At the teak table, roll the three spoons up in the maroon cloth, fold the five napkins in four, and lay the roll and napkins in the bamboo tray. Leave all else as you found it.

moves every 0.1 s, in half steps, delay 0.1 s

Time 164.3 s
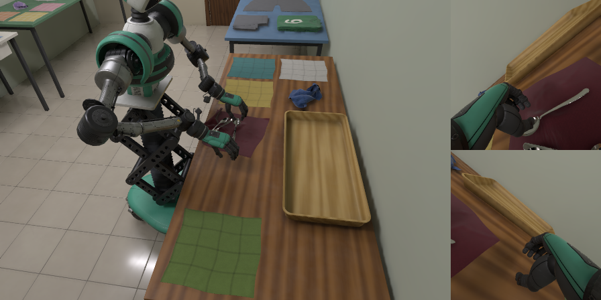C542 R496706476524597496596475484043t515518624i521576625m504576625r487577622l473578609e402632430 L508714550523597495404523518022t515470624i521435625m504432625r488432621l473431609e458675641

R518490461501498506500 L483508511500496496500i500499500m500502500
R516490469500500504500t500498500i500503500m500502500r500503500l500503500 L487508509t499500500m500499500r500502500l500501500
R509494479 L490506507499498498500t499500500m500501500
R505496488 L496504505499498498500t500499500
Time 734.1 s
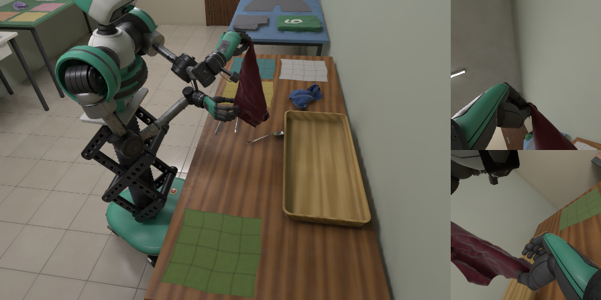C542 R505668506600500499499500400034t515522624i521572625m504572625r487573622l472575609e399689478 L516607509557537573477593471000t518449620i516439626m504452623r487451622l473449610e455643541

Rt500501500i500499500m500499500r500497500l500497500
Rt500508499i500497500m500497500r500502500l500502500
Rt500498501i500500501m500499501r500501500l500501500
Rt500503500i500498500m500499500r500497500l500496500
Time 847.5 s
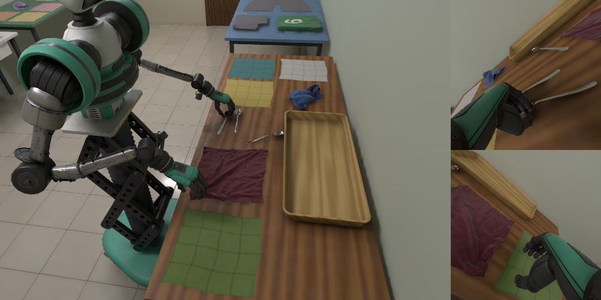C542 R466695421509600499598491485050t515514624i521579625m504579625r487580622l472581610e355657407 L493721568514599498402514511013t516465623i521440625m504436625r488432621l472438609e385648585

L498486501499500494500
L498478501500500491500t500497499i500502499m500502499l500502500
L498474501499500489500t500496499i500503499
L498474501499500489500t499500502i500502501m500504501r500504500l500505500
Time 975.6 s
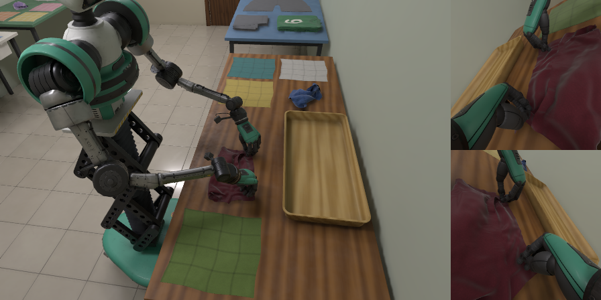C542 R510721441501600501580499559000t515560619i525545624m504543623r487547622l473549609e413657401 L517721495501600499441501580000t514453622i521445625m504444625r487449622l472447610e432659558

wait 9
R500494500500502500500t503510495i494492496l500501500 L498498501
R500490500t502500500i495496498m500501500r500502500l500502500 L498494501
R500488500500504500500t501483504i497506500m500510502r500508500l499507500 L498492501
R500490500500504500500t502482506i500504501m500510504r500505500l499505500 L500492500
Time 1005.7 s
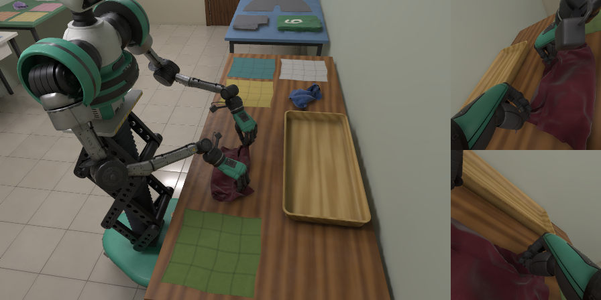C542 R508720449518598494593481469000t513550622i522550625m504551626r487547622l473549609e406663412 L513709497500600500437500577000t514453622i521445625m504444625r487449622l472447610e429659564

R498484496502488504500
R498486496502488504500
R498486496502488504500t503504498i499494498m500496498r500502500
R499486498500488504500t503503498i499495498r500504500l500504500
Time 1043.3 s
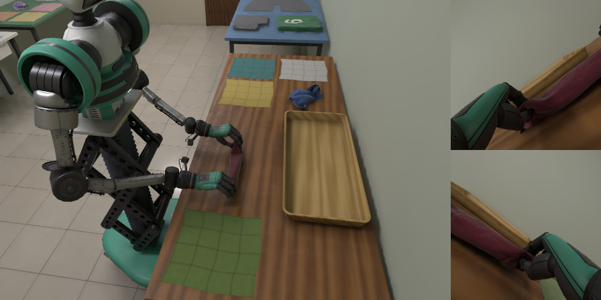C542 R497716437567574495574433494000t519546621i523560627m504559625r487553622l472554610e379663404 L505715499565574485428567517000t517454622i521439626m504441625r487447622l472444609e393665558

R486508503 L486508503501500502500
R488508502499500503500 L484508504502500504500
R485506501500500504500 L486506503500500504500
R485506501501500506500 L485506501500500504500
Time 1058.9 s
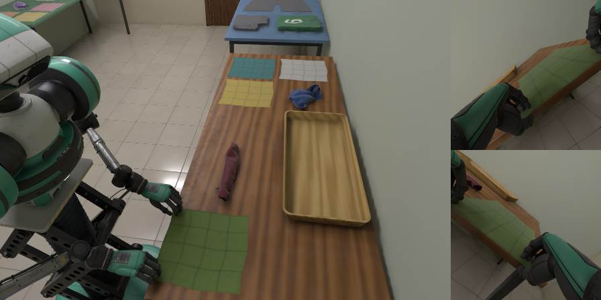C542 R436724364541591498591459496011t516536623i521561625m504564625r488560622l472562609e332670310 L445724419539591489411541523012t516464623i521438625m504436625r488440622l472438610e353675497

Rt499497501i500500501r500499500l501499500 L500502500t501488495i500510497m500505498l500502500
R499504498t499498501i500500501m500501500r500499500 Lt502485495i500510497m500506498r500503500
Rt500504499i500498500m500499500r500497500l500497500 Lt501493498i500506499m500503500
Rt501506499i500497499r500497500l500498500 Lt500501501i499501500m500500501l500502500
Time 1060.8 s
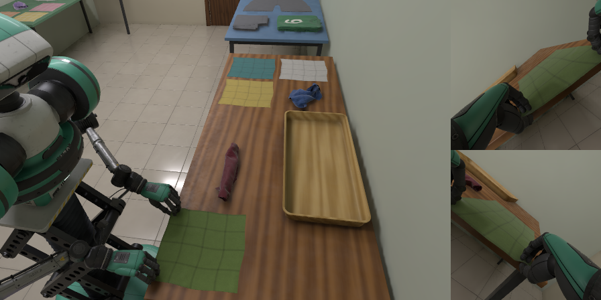C542 R435723364541591498591459496004t516539623i521558625m504560625r488555622l472557609e332670310 L444723419540591489412541523009t515465624i521443625m504439626r488444622l472442610e352675497

R496502500t501512495m500496498 L496502502t502479492i500512496m501508497
R496502500t501511496i499491497m500496499l500499500 L496500500t502482492i499511496
R495502503t501512495 L496500500l500501500
R496500502t502512494i499490496m500497499r500499500 Lt502485493i499513495m500504499r500501500
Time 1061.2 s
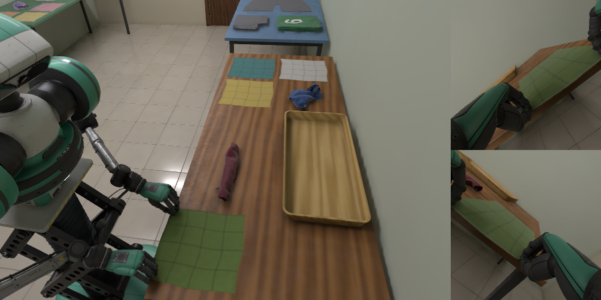C542 R435723364541591498591459496000t516546621i521556625m504557624r488554622l472556609e331669309 L444723419539591489411541522000t516455621i521444625m504445624r488447622l472445610e352674498

Rt502514494i499488496m500496499r500498500l500499500 Lt502485493l500501500
Rt502515493i499488495m500495498 Lr500502500l500501500
Rt501508497i499491497m500498500 Lt502484493i499514495m500504498l500502500
Rt501511495i499490496m500497499l500499500
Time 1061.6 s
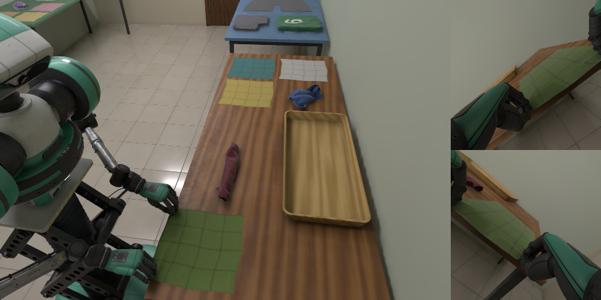C542 R434723364540591498591460496000t516546621i521556625m504556624r488553622l472555609e331669310 L443723419539591489411541522000t516455621i522444625m504446624r488448622l472446610e352674498

Rt502513494i499489496
Rt502516493i499487495m501496499 L500500500m500504498r500501500
R502498499 L500498500501500502500t501484492m500504499
R502496499499500503500 L501496502502500504500
R504494498500500504500i500486495m500495498r500499500l500499500 L503494501i498515494
R504492498t502509496i500490497m500497499 L504492500502500504500t501483492l500501500
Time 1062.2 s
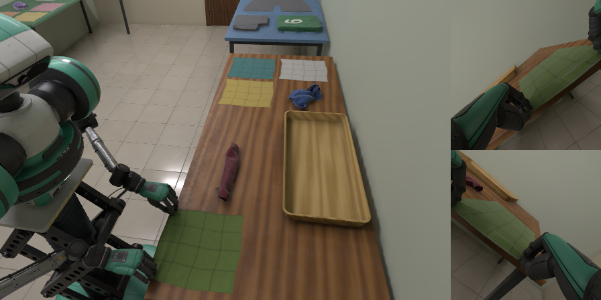C542 R434723364540592498592460496000t515546621i520556625m504556624r488552622l472554609e331669309 L443722419538592490411540523000t516455621i522444626m504447624r488450622l472448610e352674498

R504492498502500504500t501503499i500493498m500499500 L504492500
R504490498500500504500t500504499r500499500l500499500 L504490500500500504500r500501500
R506486499500500504500 L506486499500500504500m501504498
R508482498500500504500 L508482498500500504500
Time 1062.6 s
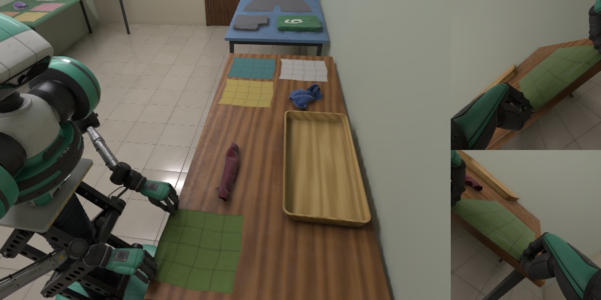C542 R435721364537593499593463496000t516545622i521556626m504555624r488551622l472553609e333669308 L444721420536593491410537523000t516454621i523445626m504447624r488450622l472448610e354675498

R510480497500500504500m500499499r500499500 L510480497502500504500
R510480497500500504500i500492497 L509482500503500505500
R509482500500500504500 L509482500501500506500
R511482499500500504500 L511482499500500504500
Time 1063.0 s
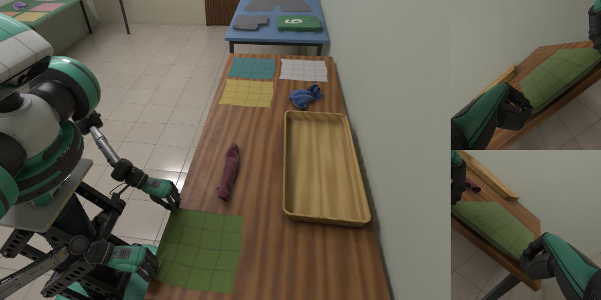C542 R436718364534594499594466496000t516546622i521556626m504555624r488550622l472553609e335669307 L445718419533594492409534523000t516454621i523445626m505447624r488451622l472448610e356675498

R511480499500500504500 L511482499500500504500
R508484498500500504500 L508486498502500504500
hold
hold
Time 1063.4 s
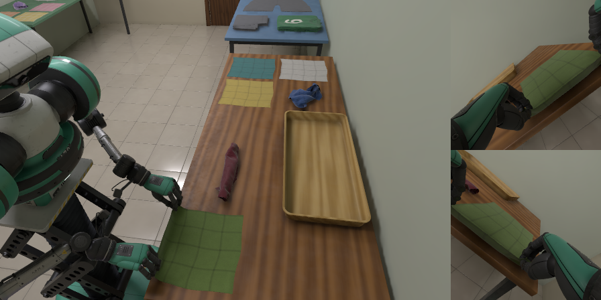C542 R438714364531595499595469496000t516545622i522556626m504555624r488550622l472553609e338669306 L447714419530595492408531524000t516454621i523445626m505447624r488451622l472448610e359676498

hold
R504494498 L504494500
R510488497 L508488498
R519480497501500502500 L516478496501500502500
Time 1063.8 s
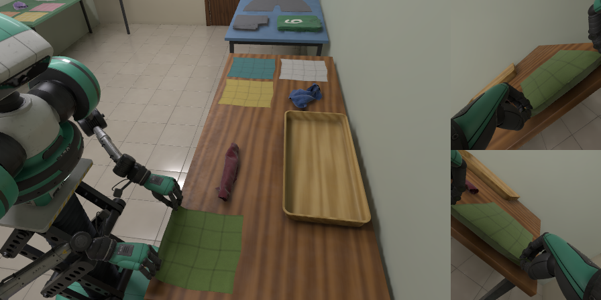C542 R438713363531595499595469496000t516545622i522556626m504555624r488550622l472553609e338669306 L448713419530595492408531524000t516453621i523445626m505447624r488451622l472448610e360677498

R527472495 L524472494
R533468494500500504500 L531468495500500504500
R535466493e540506495 L533468494e543512491
R535470493500500504500e540506495 L533468494
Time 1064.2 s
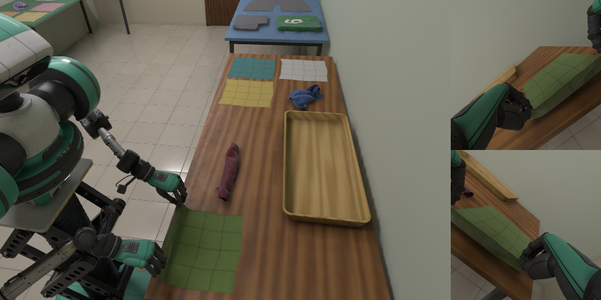C542 R444708362529596499596471496000t516545622i522556626m504555624r488550622l472553609e343671306 L453708418528596492407529524000t516453621i523445626m505447624r488451622l472448610e365679496

R534474491e537504497 L532472492501500502500
R535478493 L532478492502500504500
R533482494499500503500 L531484495
R533484494 L531486495501500502500
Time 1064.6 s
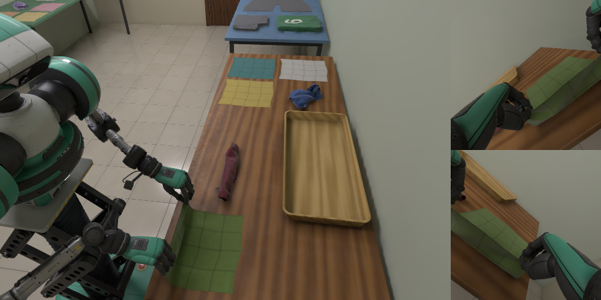C542 R451703361527596499596473496000t516545622i522556626m504555624r488550622l472553609e350672305 L459703417526596493407527524000t516453621i523445626m505447624r488451622l472448610e373681494

R533484494 L533486494
R533486494 L535486493499500503500
R533488494501500502500 L536488495
R533490494 L536488495
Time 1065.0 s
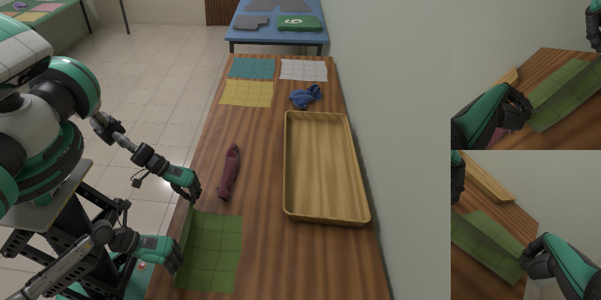C542 R457700360526597499596474496000t516545622i522556626m504555624r488550622l472553609e356673306 L466701415525597493406525524000t516453621i523445626m505447624r488451622l472448610e379682491

R535492493 L533490494501500502500
R535494493501500502500 L533494494
R535494493499500503500 L535496493501500502500
R533498494499500503500 L535498493501500502500
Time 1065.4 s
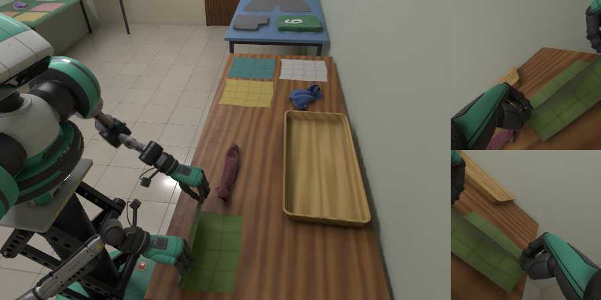C542 R464699359524597499597476496000t516545622i522556626m504555624r488550622l472553609e362674307 L472699414524597494406524524000t516453621i523445626m505447624r488451622l472448610e385683487

R533502494499500503500 L535502493
R535506493 L535506493501500502500
R537506494502500504500 L537508492500500504500
R537510494500500504500 L537508494500500504500
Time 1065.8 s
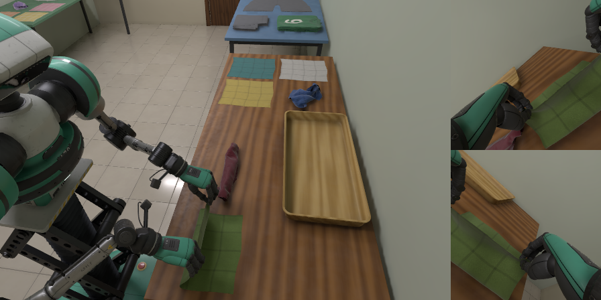C542 R471700357522597499597477496000t516545622i522556626m504555624r488550622l472553609e368675309 L480700413522597494406523525000t516453621i523445626m505447624r488451622l472448610e391683484

R537512492500500504500 L535512493500500504500
R535514493 L533514494502500504500
R533514494502500504500 L533514494502500504500
R529516494500500504500 L531514495
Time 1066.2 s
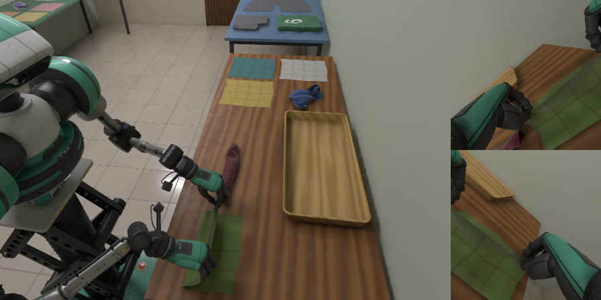C542 R478702356520598499598480496000t516545622i522555626m504555624r488550622l472553609e374675312 L487702412518598495405519525000t516453621i523445626m505447624r488451622l472448610e397683480

R529516494500500504500 L529516494499500503500
R527518495500500504500 L526518493500500504500
R527518495 L525520496500500504500
R524524494499500503500 L525524496502500504500
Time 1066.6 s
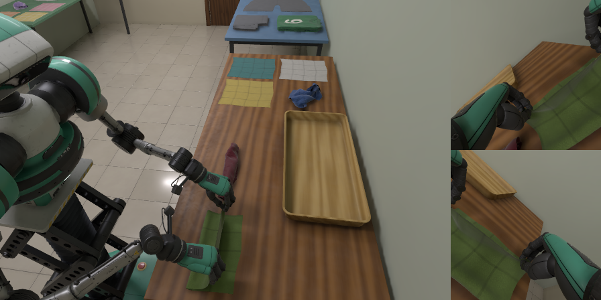C542 R484706355516599500599484496000t516545622i522555625m504555624r488550622l472553609e379675314 L492706410516599496404516525000t516453621i523445626m505447624r488451622l472448610e401682477

R525528496500500504500 L525528496502500504500
R523530497500500504500 L524528494502500504500
R523528497500500504500e522496507 L522528495500500504500
R519526497500500504500 L519528497500500504500
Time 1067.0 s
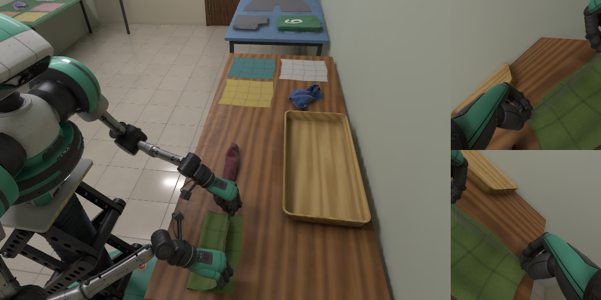C542 R489712354513599500599487496000t516545622i522555625m504555624r488550622l472553609e382675316 L497712410513599497404513525000t516453621i523445626m505447624r488451622l472448610e404682474

R516522496 L517524498502500504500
R510518497499500503500 L511518499
R506512499 L506510499501500502500
R504506500 L502504499
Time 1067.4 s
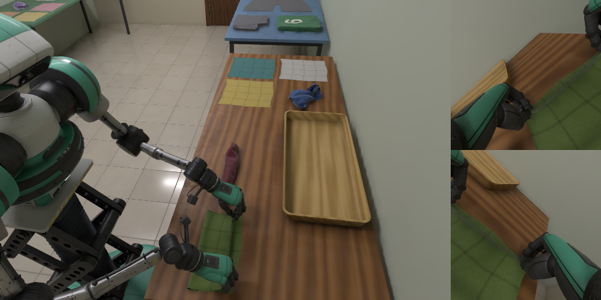C542 R492716353510599499599490496000t516545622i522555625m504555624r488550622l472553609e386675318 L500716409510599498404511525000t516453621i523445626m505448624r488451622l472448610e407681472

L502502499
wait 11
Lm500503499
hold
hold
Li497515494
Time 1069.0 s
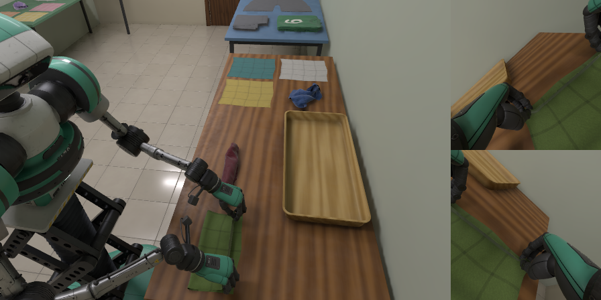C542 R492717353511599499599489496000t516545622i522555625m504555624r488550622l472553609e386675318 L500717409510599497404510525000t516453621i522445626m504448624r488451622l472448610e407681471

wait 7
R502502499 L502502499
R504508500 L504508500
R506514499 L508512498
R508516498 L509516500
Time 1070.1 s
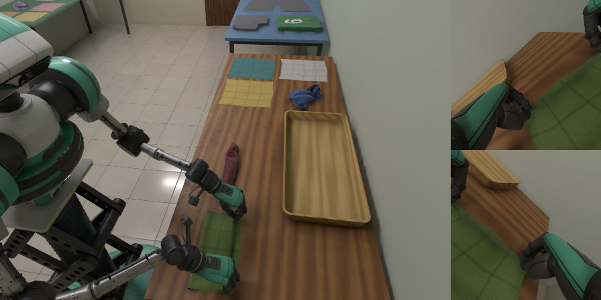C542 R493718353511599499599489496000t516545622i522555625m504555624r488550622l472553609e386675318 L501718409510599497404510525000t515452621i521445626m504448624r488451622l472448610e407681471

R510514497 L511514499
R511510499i499493498 L511512499t502485493
R508506498t500502499i499495498m500499500r500502500l500501500 L508506498t502491496i499511495m500501499r500499500l500499500
R506502499t500495501i499499499m500502501r500506500l500505500 L504502500t500503501i499504498m500497501r500494500l500495500
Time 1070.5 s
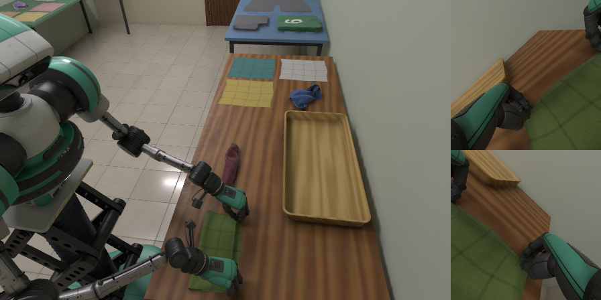C542 R495720353511599499599489496000t516545622i522555626m504555624r488550622l472553609e387675320 L503720409510599497404510525000t516452621i521445626m504448624r488451622l472448610e408681470

R504500500t499490502i499503500m500504501r500508500l500507500 L504500500t500512503i500497499m500493501r500490500l500491500
R504498500 L504498500t499513504i500498500m500494502r500492500
R504498500t500490501i500506500m500505500r500507500l500507500 L504498500t499516503i500494500m500492501r500492500l501494499
R504498500t500496500i500503500m500502500r500503500l500504500 L504498500t500507501i500496500m500496500r500497500l501496500
